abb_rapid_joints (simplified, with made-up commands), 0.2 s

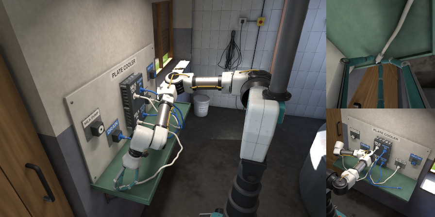R joints 88 2 -109 102 58 -64 -19, 529 240 24, 32 24 -91, -63 77 -2, 21, tips 0 -29 200, 6 4 200, -13 8 199. Torso joints 373. Base. Camera 99 709 782, 35 -79 -50, -92 -38 -4
MoveAbsJ [87.8,2.4,-108.6,102.4,57.8,-64.1,-18.7], v10, fine, tool0;
g_MoveTo 21.4;
Set_thumb [0.0,-29.3,199.6];
Set_index [5.6,3.6,199.6];
Set_middle [-13.4,7.6,199.2];
Set_torso [372.8];
Set_base [0.0,0.0,0.0];

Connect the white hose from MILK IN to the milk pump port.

MoveAbsJ [87.0,3.2,-109.4,103.2,56.3,-63.8,-18.0], v50, fine, tool0;
g_MoveTo 21.5;
Set_index [5.6,3.3,199.7];
Set_middle [-13.3,7.4,199.2];
Set_base [0.1,0.0,0.0];
